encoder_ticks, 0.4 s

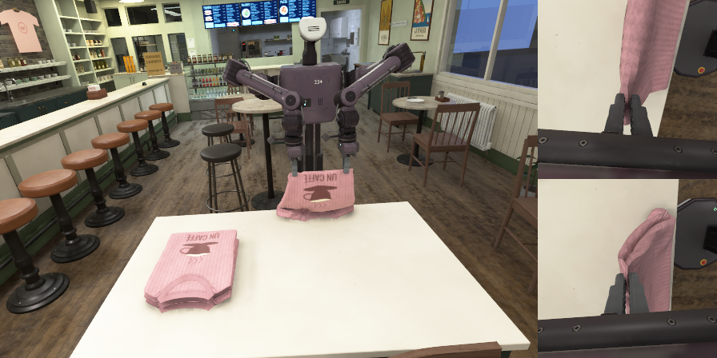R joints 113 21 -121 96 -65 19 69, 501 -95 251, 0 0 -100, -100 -6 0, 5. L joints 117 23 -125 100 -62 20 -102, 488 112 250, 0 0 -100, -100 -7 0, 7. Torso joints 833. Base. Camera 1638 -106 752, -91 -8 -42, -5 100 -7
3337,2292,667,3135,1305,2264,2832,5,3378,2315,621,3191,1340,2270,887,7,833,0,0,2048

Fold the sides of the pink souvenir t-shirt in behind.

3333,2282,665,3111,1305,2271,2819,2,3375,2309,619,3171,1341,2276,875,8,833,0,0,2048
